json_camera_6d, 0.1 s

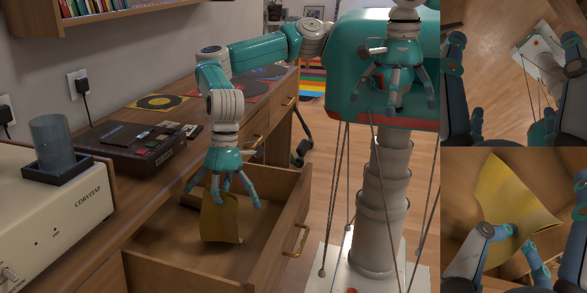R 3 119 865, -3 97 25, -41 22 -89, 0, tips 0 -3 120, 84 0 117, 0 11 121, -89 0 115. L 351 -95 786, 3 91 42, -91 -14 38, 126, tips 0 73 123, 73 0 123, 0 -73 123, -73 0 123. Camera 623, -3 -91 -42
{"right": {"position": [0.003, 0.119, 0.865], "rotation": [0.913, 0.133, -0.385, -0.406, 0.218, -0.888], "gripper": 0.000, "thumb": [0.000, -0.003, 0.120], "index": [0.084, 0.000, 0.117], "middle": [0.000, 0.011, 0.121], "ring": [-0.089, 0.000, 0.115]}, "left": {"position": [0.351, -0.095, 0.786], "rotation": [-0.402, 0.395, -0.826, -0.915, -0.141, 0.378], "gripper": 0.126, "thumb": [0.000, 0.073, 0.123], "index": [0.073, 0.000, 0.123], "middle": [0.000, -0.073, 0.123], "ring": [-0.073, 0.000, 0.123]}}

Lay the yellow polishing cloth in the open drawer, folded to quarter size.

{"right": {"position": [-0.006, 0.141, 0.851], "rotation": [0.914, 0.135, -0.383, -0.401, 0.148, -0.904], "gripper": 0.000, "thumb": [0.000, 0.008, 0.113], "index": [0.083, 0.000, 0.118], "middle": [0.000, -0.002, 0.113], "ring": [-0.089, 0.000, 0.115]}, "left": {"position": [0.351, -0.095, 0.786], "rotation": [-0.402, 0.396, -0.826, -0.915, -0.141, 0.378], "gripper": 0.126, "thumb": [0.000, 0.073, 0.123], "index": [0.073, 0.000, 0.123], "middle": [0.000, -0.073, 0.123], "ring": [-0.073, 0.000, 0.123]}}
